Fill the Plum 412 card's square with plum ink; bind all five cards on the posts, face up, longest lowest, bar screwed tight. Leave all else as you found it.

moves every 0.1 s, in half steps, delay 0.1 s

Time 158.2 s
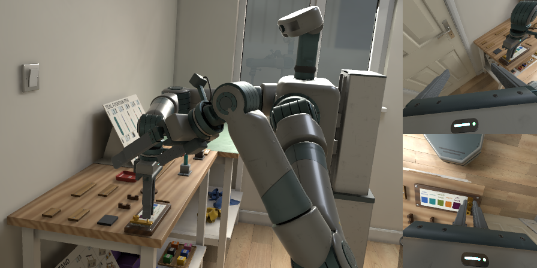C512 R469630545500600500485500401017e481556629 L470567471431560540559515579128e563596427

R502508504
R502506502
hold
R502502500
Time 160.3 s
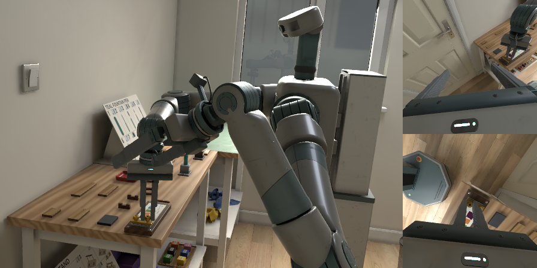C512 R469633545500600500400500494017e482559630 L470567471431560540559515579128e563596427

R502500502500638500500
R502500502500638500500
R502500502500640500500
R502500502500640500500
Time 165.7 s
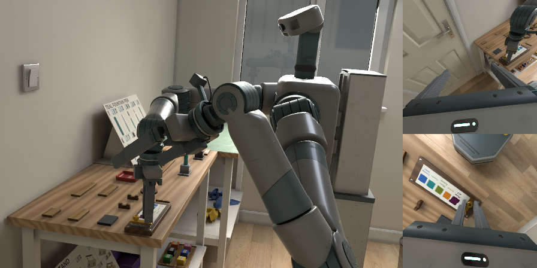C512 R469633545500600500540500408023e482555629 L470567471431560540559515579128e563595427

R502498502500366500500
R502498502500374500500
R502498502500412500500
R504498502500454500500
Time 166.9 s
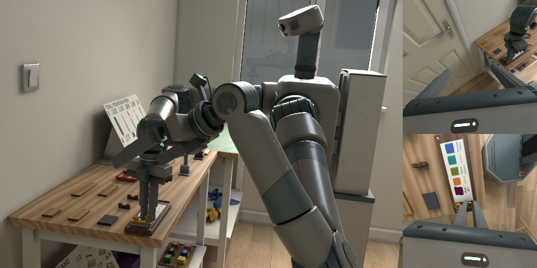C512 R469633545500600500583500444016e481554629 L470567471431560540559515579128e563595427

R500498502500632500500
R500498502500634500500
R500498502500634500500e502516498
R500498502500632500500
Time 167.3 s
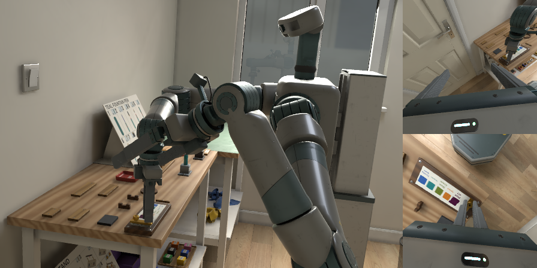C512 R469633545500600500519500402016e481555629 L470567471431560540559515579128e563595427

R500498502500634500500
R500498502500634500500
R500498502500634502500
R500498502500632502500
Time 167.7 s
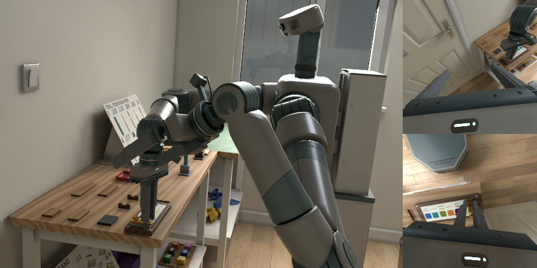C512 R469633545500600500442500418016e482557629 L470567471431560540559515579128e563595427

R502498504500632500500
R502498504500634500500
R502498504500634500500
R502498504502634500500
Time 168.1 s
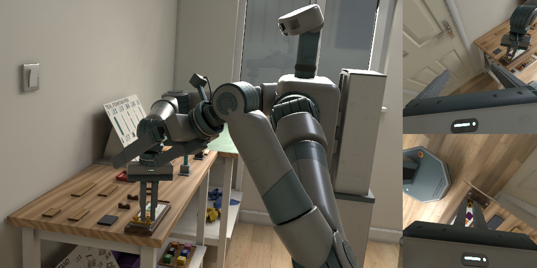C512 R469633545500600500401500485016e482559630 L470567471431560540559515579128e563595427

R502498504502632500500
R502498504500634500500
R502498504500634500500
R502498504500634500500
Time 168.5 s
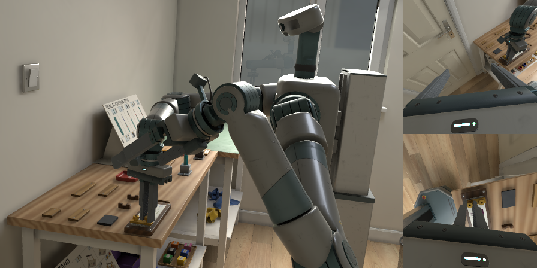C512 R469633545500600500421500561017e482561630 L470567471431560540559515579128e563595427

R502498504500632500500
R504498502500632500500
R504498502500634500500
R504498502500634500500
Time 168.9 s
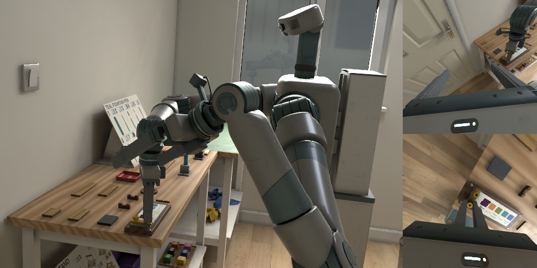C512 R469634545500600500489500599016e482563630 L470567471431560540559515579128e563595427

R504498502500634500500
R504498502500632500500
R504498502500632500500
R502498502500632500500e505526492
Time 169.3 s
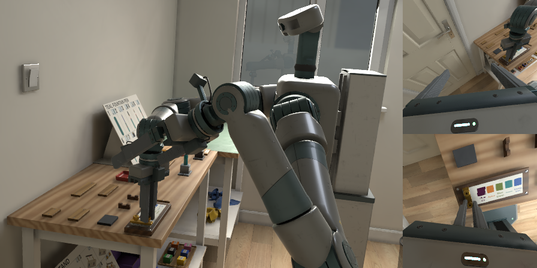C512 R469634545500600500564500577016e483565630 L470567471431560540559515579128e563595427

R502498502500626500500
R502498502500590500500
hold
hold
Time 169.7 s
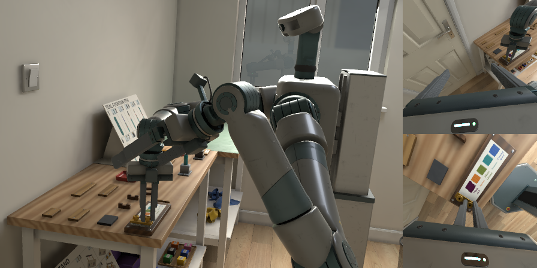C512 R469634546500600500597500524016e483569630 L470567471431560540559515579128e563595427

hold
hold
R502498500500478500510
R502498500500452500506
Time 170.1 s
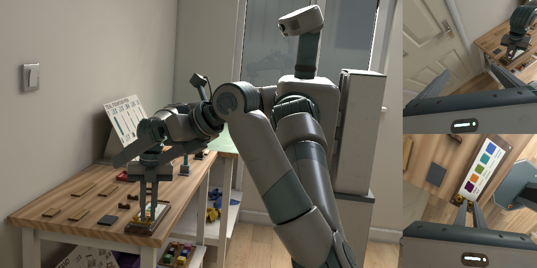C512 R469634546500600500598500519018e484570630 L470567471431560540559515579128e563595427

R502498500500416500500
R502498502500390500500
R502498502500374500500
R502498502500370500500
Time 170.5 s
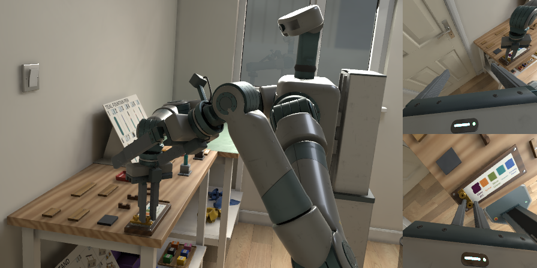C512 R469634546500600500576500565022e483568629 L470567471431560540559515579128e563595427

R504498500500368500500
R502498500500366500500
R502498500500366500500
R502498502500366500500
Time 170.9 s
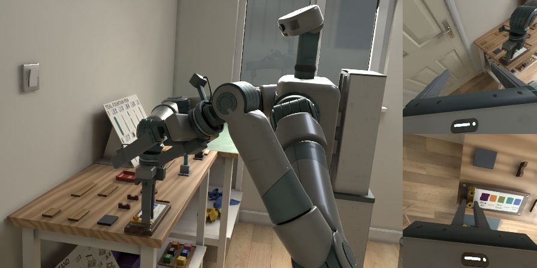C512 R469634545500600500507500600022e482564629 L470567471431560540559515579128e563595427

R502498502500368500500
R502498502498368500500
R502496502498368500500
R504498502500366500500
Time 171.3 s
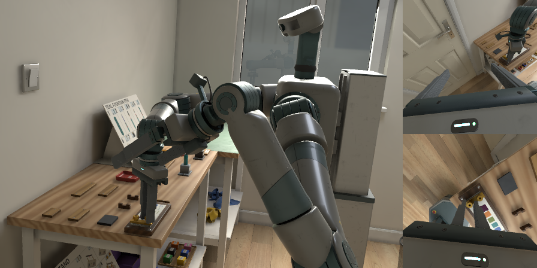C512 R469634545500600500433500574022e482561629 L470567471431560540559515579128e563595427

R502498502500366500500
R502498500500366500500
R502498500500368500500
R502498500500368500500
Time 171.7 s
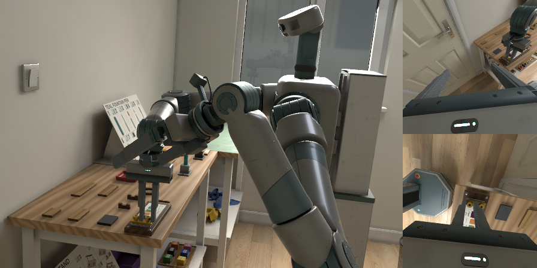C512 R469634546500600500400500503022e482559630 L470567471431560540559515579128e563595427

R504498502500368500500
R502498502500366500500
R502498502500366500500
R502498502500366500500
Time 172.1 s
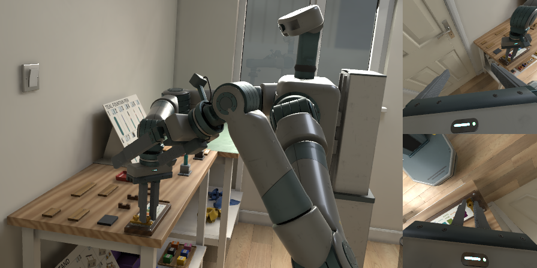C512 R469634545500600500429500430022e482557629 L470567471431560540559515579128e563595427

R502496500500368500500
R502496500500368500500
R502498500500366500500
R502498502500366500500
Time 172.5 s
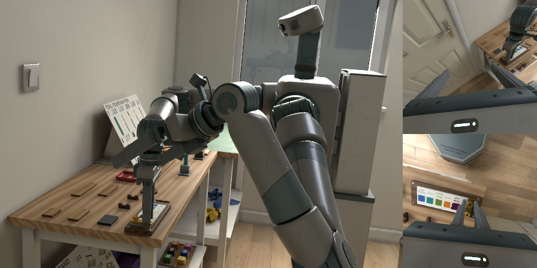C512 R469634545500600500491500400022e482556629 L470567471431560540559515579128e563595427

R502498502500366500500
R502498502500368500500
R502498502500368500500
R502498502500374500500
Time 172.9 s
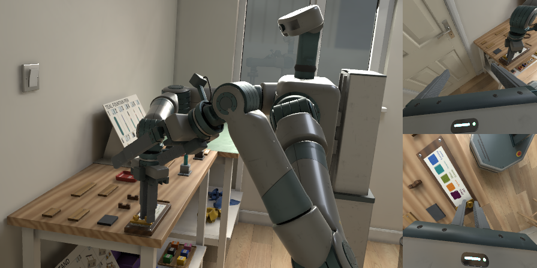C512 R469634545500600500573499432022e481555629 L470567471431560540559515579128e563595427

R502498502500412502500
R504498500500454502500
hold
hold
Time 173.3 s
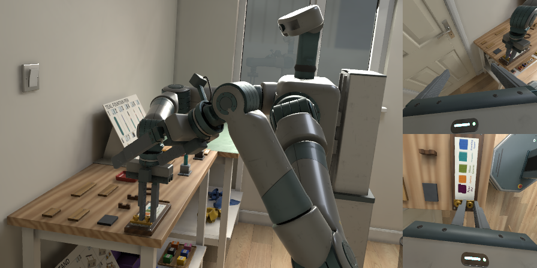C512 R469634545500600500597500474022e481554629 L470567471431560540559515579128e563595427

R502498502
R500498502500504500477
R500498502500522500500
R502498502500548500500
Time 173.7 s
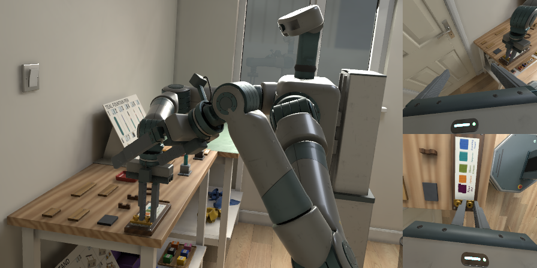C512 R469634545500600500596500473017e481554629 L470567471431560540559515579128e563595427

R502498502500582500500
R502498502500610500500
R502498502500626500500
R502498502500632500500e502516500
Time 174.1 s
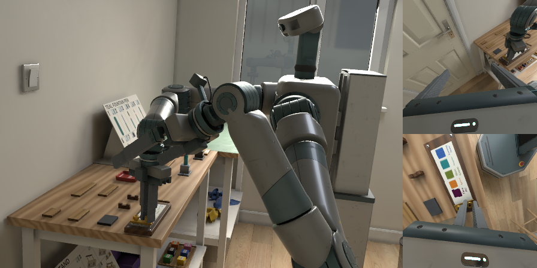C512 R469634545500600500571500430017e481554629 L470567471431560540559515579128e563595427

R502498502500632500500
R500498502500632500500
R500498502500634500500
R500498502500634500500
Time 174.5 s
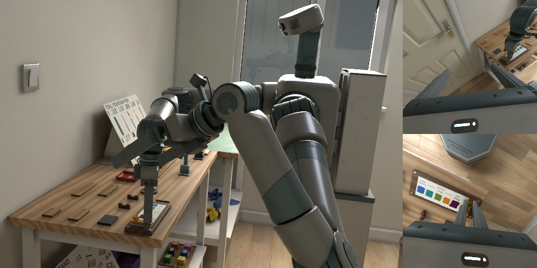C512 R469634545500600500509500400017e482556629 L470567471431560540559515579128e563595427

R500498502500634502500
R500498502500632502500
R502498502500632502500
R502498504500634500500
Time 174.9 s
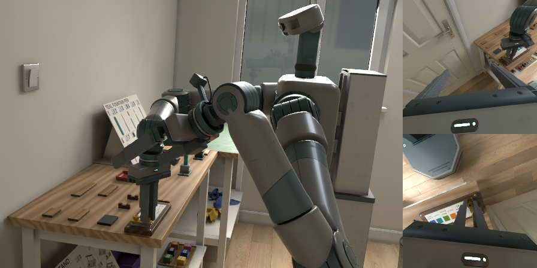C512 R469634545500600500427500431017e482558629 L470567471431560540559515579128e563595427

R502498504500634500500
R502498504500634500500
R502498504500632500500
R502498504500632500500
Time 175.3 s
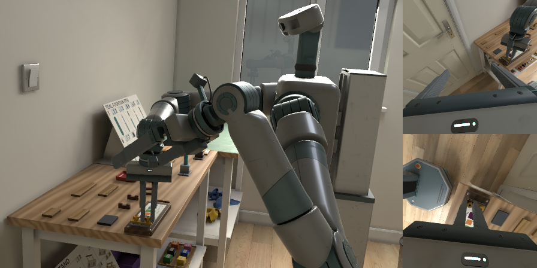C512 R469634545500600500400500505017e482559629 L470567471431560540559515579128e563595427

R502498504500634500500
R502498504502634500500
R502498504502634500500
R502498502500634500500
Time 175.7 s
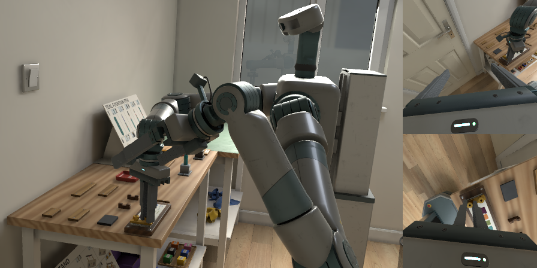C512 R469634545500600500427500568017e482561630 L470567471431560540559515579128e563595427

R502498502500632500500
R502498502500632500500
R502498502500632500500
R502498502500634500500
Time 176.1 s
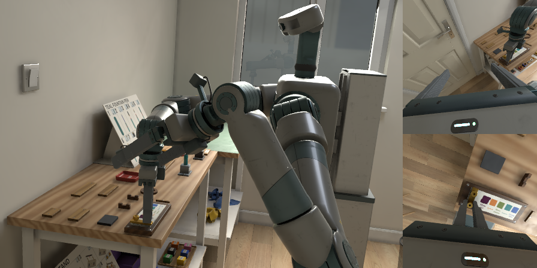C512 R469634545500600500509500600017e482563630 L470567471431560540559515579128e563595427

R502498502500634500500
R502498502500634500500
R502498502500634500500
R502498502500626500500
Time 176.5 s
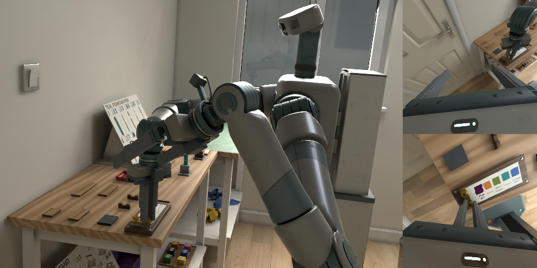C512 R469634545500600500571500570017e483566630 L470567471431560540559515579128e563595427

R502498502500588500500
R502498502500546500500
hold
hold
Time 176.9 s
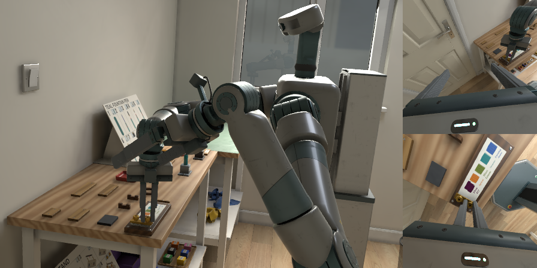C512 R469634545500600500598500519017e483569630 L470567471431560540559515579128e563595427

hold
R502498502500476500510
R502498502500450500506
R502498500500416500500
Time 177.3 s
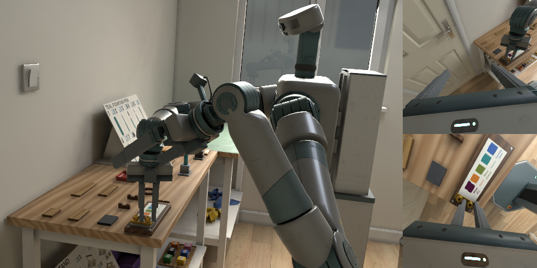C512 R469634546500600500597500524024e483569630 L470567471431560540559515579128e563595427

R502498500500390500500
R502498500500374500500
R504498502500368500500e498488500
R504498502500368500500
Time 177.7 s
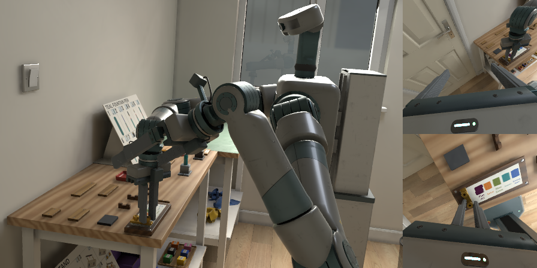C512 R469634546501600500562499578023e483566629 L470567471431560540559515579128e563595427

R502498500498368500500
R502496500498368500500
R502498500500366500500
R502498502500366502500
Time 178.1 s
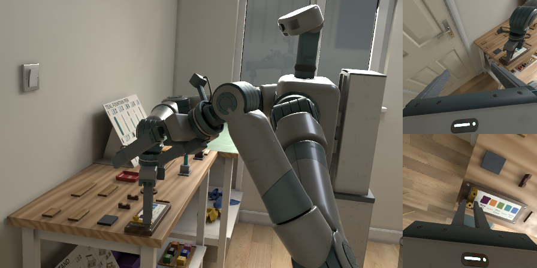C512 R469634545501600500487500599023e482563629 L470567471431560540559515579128e563595427

R502498502500366500500
R502498502500368500500
R502498502500368500500
R502498500498366500500
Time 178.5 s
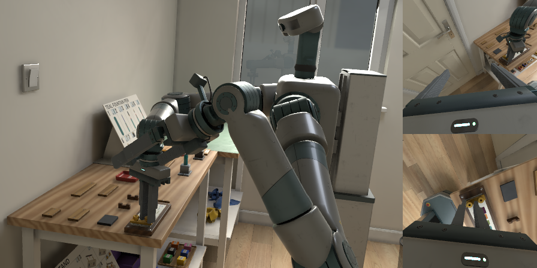C512 R469634546500600501419500559023e482561629 L470567471431560540559515579128e563595427

R502498500500366500500
R502498502500366500500
R502498502500368500500
R502498502500368500500
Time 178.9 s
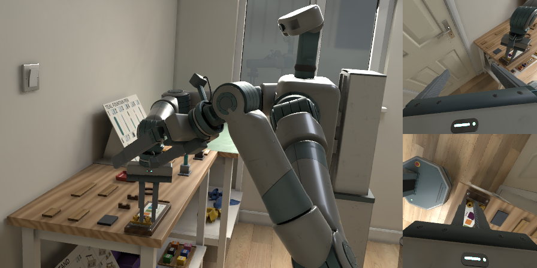C512 R469634545500600500402500483023e482558629 L470567471431560540559515579128e563595427

R504498502500368500500
R504498500500366500500
R502496500500366500500
R502496500500366500500
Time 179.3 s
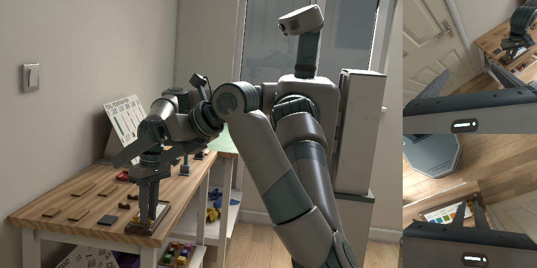C512 R469634546500600500436500423023e482557629 L470567471431560540559515579128e563595427

R502498502500368500500
R502498502500368500500
R502498502500368500500
R502498502500366500500
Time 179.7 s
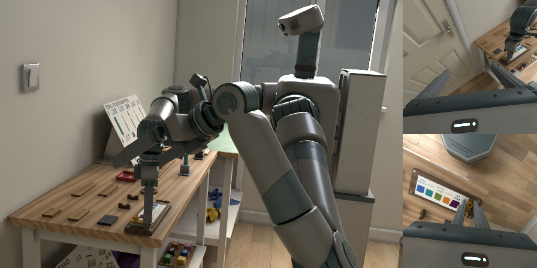C512 R469634545500600500511500401023e482555629 L470567471431560540559515579128e563595427

R502498502500366500500
R502498500500366500500
R502498500500374500500
R502498500500412502500
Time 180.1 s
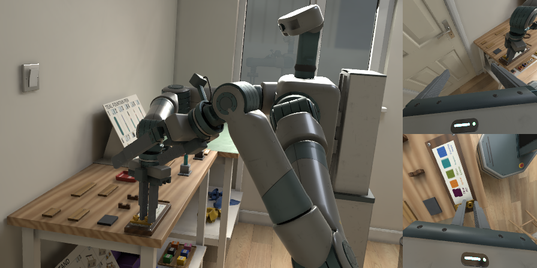C512 R469634545501600500585499448023e481554629 L470567471431560540559515579128e563595427

R502498502500454502500
hold
hold
hold
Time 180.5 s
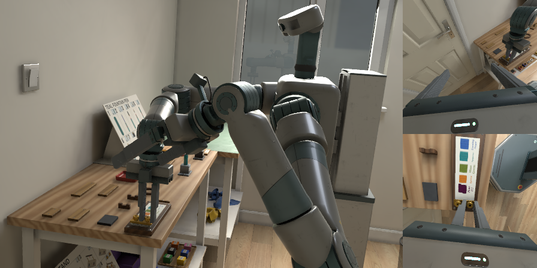C512 R469634546500600500597500475023e481554629 L470567471431560540559515579128e563595427

R502498500500524500477
R502498500500550500500
R502498500500584500500
R502498502500610500500
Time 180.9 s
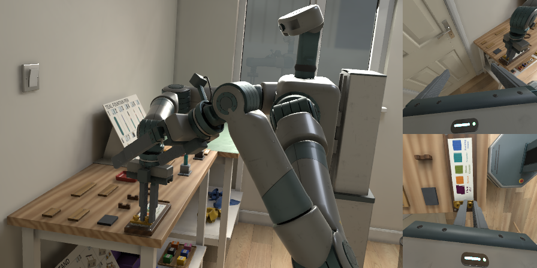C512 R469634546500600500591500458017e481554629 L470567471431560540559515579128e563595427

R502498502500626500500e500512496
R500498502500630500500
R500498502500632500500
R500498502500634500500
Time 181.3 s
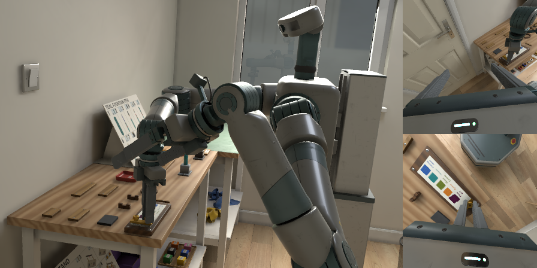C512 R469634545500600500539500408017e482555629 L470567471431560540559515579128e563596427

R500498502500634502500
R500498502500634502500
R500498502500632502500
R500498502500634500500
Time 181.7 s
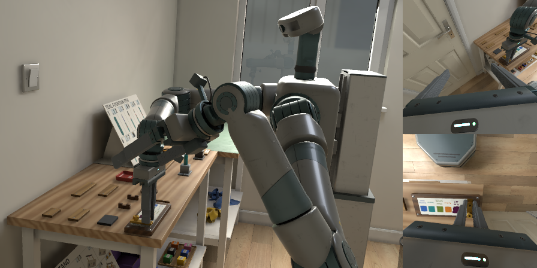C512 R469634545500600500460500408017e482556629 L470567471431560540559515579128e563595427

R500498502500634500500
R500498504500634500500e502516498
R502498504500632500500
R502498504500632500500
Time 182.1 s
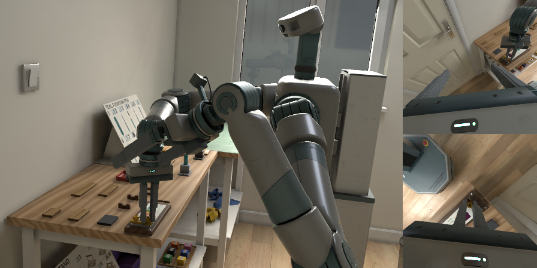C512 R469634545500600500406500465017e482558629 L470567471431560540559515579128e563595427

R502498504500634500500
R502498504500634500500
R502498504502634500500
R502498504502632500500
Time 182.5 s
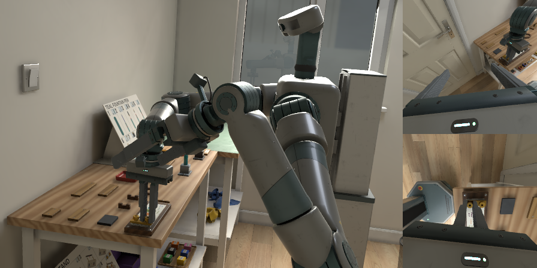C512 R469634545500600499410500544017e482560630 L470567471431560540559515579128e563595427

R502498504502632500500
R502498504500634500500
R504498502500634500500
R504498502500634500500
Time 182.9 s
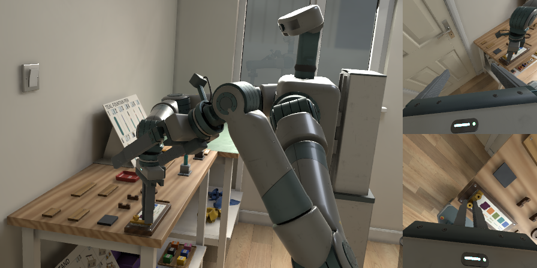C512 R469634545500600500469500595017e482562630 L470567471431560540559515579128e563595427

R504498502500632500500
R504498502500632500500e504526494
R504498502500634500500
R504498502500634500500
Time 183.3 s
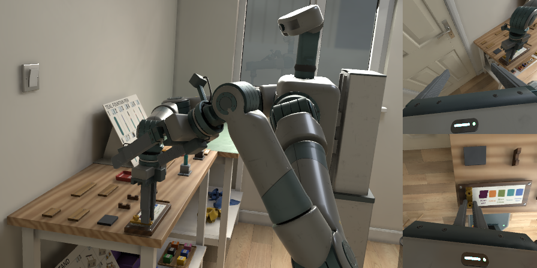C512 R469634545500600500547500588017e483565630 L470567471431560540559515579128e563595427

R502498502500634500500
R502498502500626500500
R502498502500588500500
R502498502500546500500
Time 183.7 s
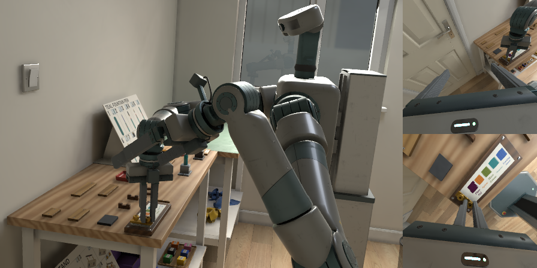C512 R469634545500600500596500530017e483569630 L470567471431560540559515579128e563595427

hold
hold
hold
R502498502500478500510
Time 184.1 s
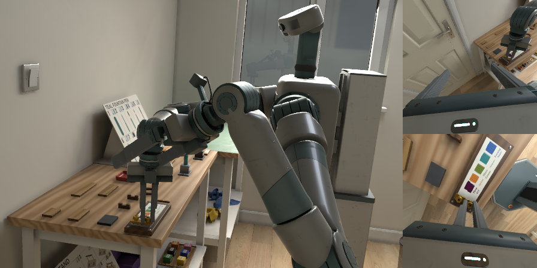C512 R469634546500600500598500518017e484570630 L470567471431560540559515579128e563595427

R502498502500450500506
R502498500500416500500
R502498500500390500500
R502498500500374500500
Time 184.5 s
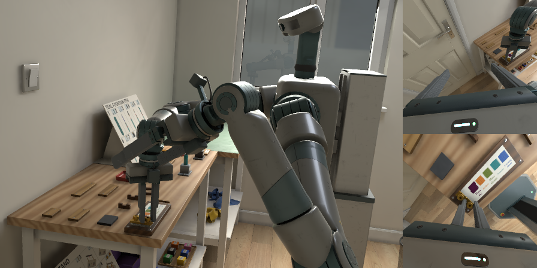C512 R469634546500600500591500541023e483569630 L470567471431560540559515579128e563595427

R502498500500368500500
R504498500500368500500
R502498500500368500500
R502496502500368500500
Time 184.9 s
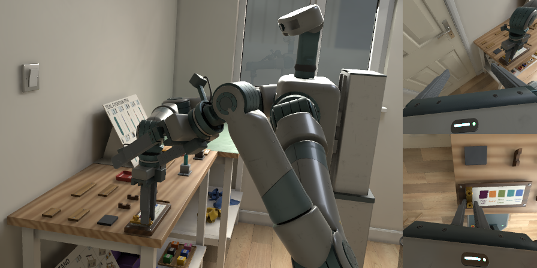C512 R469634545500600500527500596023e483565629 L470567471431560540559515579128e563595427

R502498502500366500500
R502498502500366500500
R502498502498366500500
R502498502500368500500
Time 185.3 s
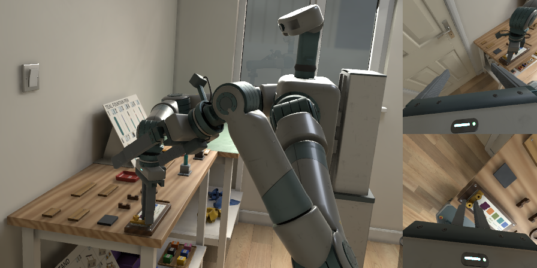C512 R469634545500600501449500586023e482562629 L470567471431560540559515579128e563595427

R502498502500368500500
R502498500500366500500
R502498500500366500500
R502498500500366500500
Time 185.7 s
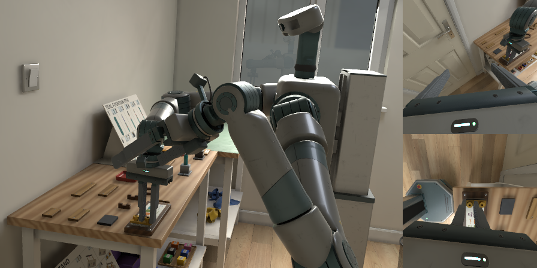C512 R469634546500600500405500533023e482559629 L470567471431560540559515579128e563595427

R504498502500368500500
R504498502500368498500
R502498502500368498500
R502496502500366500500
